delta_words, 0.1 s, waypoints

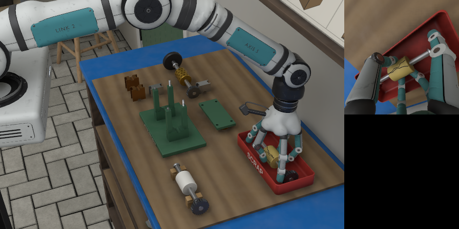R 212 952 1122, -14 99 -9, 94 16 32, 38, tips 0 -28 146, 89 -29 145, 15 21 146, -15 22 146, -89 -30 145. Base. Camera 986, -3 58 81, 100 6 0

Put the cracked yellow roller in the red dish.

R right 0 tipaway 0 close 13t500501500i501499499m500501500r500501500l499501500 B500500500
